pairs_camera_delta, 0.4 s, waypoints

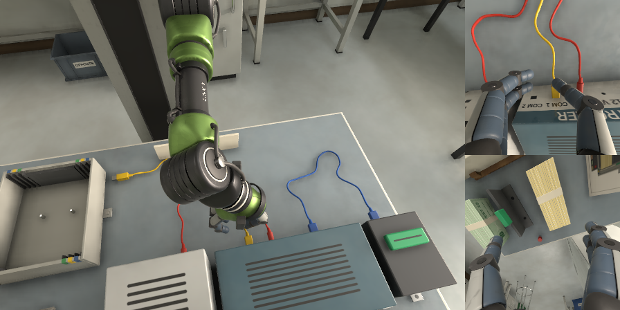R -812 170 447, 0 53 85, -7 85 -53, 126, tips 0 -75 146, 12 74 147, -12 74 147. L 8 146 561, -5 53 85, 100 4 3, 29, tips 0 24 146, 12 -22 147, -12 -22 147. Base. Camera 1456, 0 -53 -85

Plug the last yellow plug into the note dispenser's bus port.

R: position x=+0 y=-1 z=+0 rotation rx=-0.1 ry=+0.0 rz=+0.0 | L: position x=-115 y=-56 z=+30 rotation rx=-0.4 ry=+17.5 rz=+25.7 grip=-1 thumb thumb_x=+0 thumb_y=+0 thumb_z=+0 index index_x=+0 index_y=+0 index_z=+0 middle middle_x=+0 middle_y=+0 middle_z=+0 | base forward=+0 left=+0 turn_left=+0.0
